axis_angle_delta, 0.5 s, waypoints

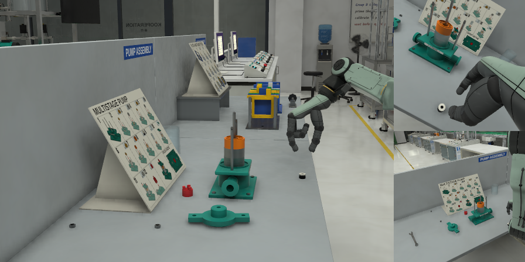R 390 -301 96, 0 18 -98, 100 2 1, 16, tips 20 31 149, 20 81 150, 8 52 90, -13 48 80. Base. Camera 432 1219 448, 18 -96 -20, -98 -18 -1

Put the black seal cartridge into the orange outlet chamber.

position: 0.0 0.0 -3.8; rotation: -0.66 0.06 -0.75 1.0; gripper: 1.6; thumb: 0.0 0.0 0.0; index: 0.0 0.0 0.0; middle: -0.1 0.0 0.0; ring: 0.0 0.0 0.0
base: 0.0 0.0 0.0
